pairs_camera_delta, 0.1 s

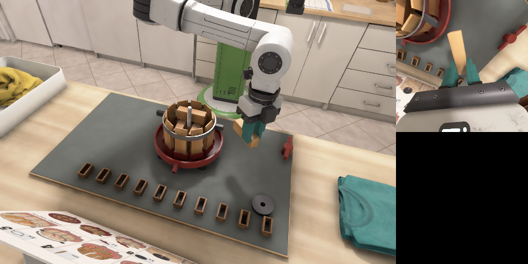R 142 8 654, -4 73 68, 90 -27 34, 23. Base. Camera 614, 5 -72 -69

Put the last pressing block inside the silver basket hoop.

position x=-45 y=-41 z=-11 rotation rx=+1.1 ry=-11.1 rz=-10.1 grip=-23 | base forward=+0 left=+0 turn_left=+0.0
